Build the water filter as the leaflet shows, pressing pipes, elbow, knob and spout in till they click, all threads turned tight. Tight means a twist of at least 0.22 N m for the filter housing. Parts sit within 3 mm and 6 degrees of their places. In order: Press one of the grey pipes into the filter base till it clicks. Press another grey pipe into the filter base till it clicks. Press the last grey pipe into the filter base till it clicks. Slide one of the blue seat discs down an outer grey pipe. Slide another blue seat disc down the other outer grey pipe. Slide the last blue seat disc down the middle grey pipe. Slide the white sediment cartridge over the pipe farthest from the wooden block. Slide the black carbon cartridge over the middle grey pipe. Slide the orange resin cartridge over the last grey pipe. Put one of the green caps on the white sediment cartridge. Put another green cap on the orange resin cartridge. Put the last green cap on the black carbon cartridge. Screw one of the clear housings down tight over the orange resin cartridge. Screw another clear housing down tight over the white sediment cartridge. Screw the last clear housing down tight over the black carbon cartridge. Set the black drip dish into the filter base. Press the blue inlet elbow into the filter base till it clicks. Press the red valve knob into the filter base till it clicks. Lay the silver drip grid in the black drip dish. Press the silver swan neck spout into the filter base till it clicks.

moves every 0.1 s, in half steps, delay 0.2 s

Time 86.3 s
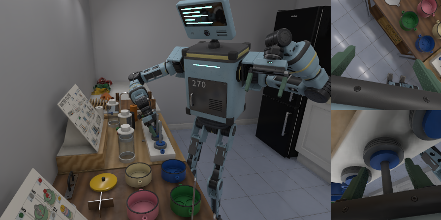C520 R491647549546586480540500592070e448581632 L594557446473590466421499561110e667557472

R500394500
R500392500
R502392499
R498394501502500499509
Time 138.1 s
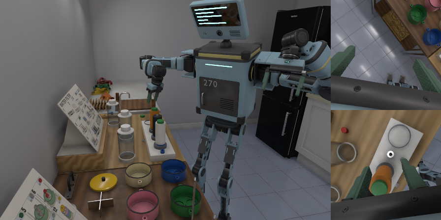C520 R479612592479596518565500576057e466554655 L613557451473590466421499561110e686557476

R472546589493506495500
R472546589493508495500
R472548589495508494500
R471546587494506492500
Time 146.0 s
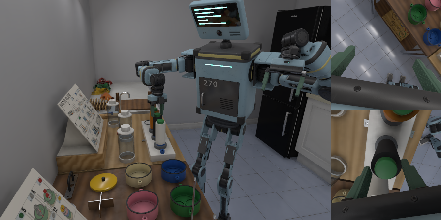C520 R490620549500600501580499560057e461561620 L613557451473590466421499561110e686557476

R491440491499496498513
R475432472500490500500
R456448450500484500500
R441482433500478500500e505486451
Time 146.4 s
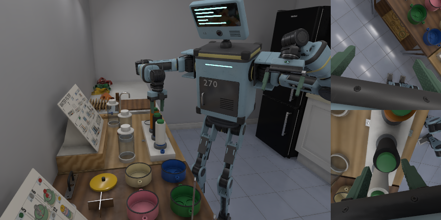C520 R488611548501600500579499561069e461556619 L613556451473590466421499561110e686557476

R430506423500472500500
R426514420500472500500
R427516422501472502500
R429518421499472503500
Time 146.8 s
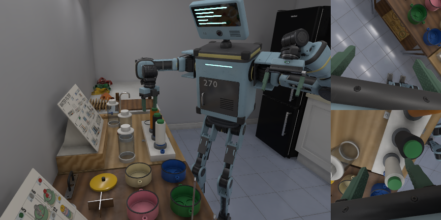C520 R477607535501600501569499573070e462555610 L613557451473590466421500561110e686557476

R431518422498472501500
R434516428498474501500
R439514434499478503500
R452512446499482503500
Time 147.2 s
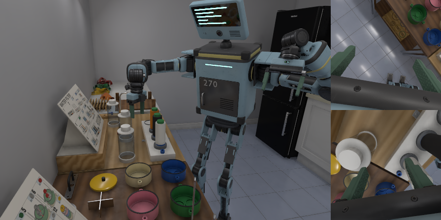C520 R460610516501600501551499586070e469556590 L613557451473590466421500561110e686557476

R467508463499486503500
R482506482
R493502495
hold
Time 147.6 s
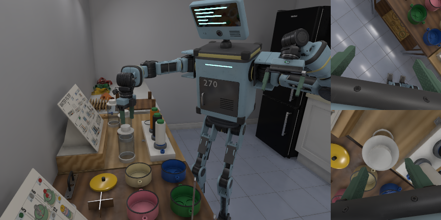C520 R451613507501600501540499592070e475556579 L613557451473590466421500561110e686557476

hold
R496520500
R492538497
R495546498
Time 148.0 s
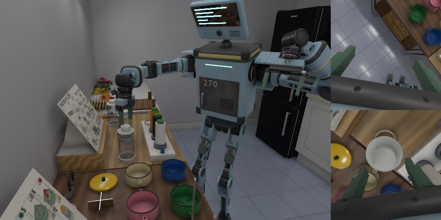C520 R450613506500600500540500592070e476557578 L613556451473590466421499561110e686557476

R497538499
R498524501
R500510500
hold
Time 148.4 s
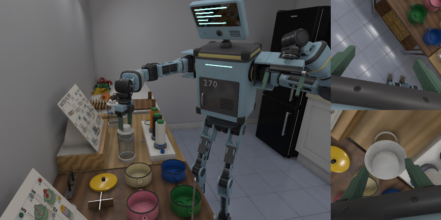C520 R449621506500600500540500592070e477560577 L613557451473590466421499561110e686557476

R500500500500500500467
hold
hold
hold
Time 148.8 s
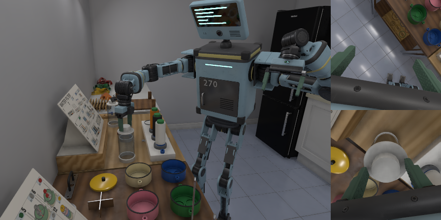C520 R449622506500600500540500592054e477561577 L613557451473590466421499561110e686557476

hold
hold
R500472500
R500442500
R503412501
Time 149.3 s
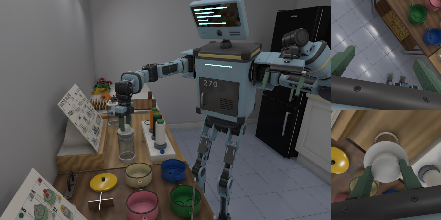C520 R449622506500600500540500592049e477560577 L613557451473590466421499561110e686557476

R505398506500498500500
R507388514500496500500
R511394523500492500500
R519398535499488498500
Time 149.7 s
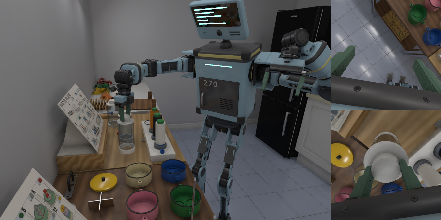C520 R450602506500600500539500592049e475550580 L613556451473590466421499561110e686557476

R523402549499486498500
R530414561500482500500
R536426569500476500500e472466571
R541438580500474500500e475462581
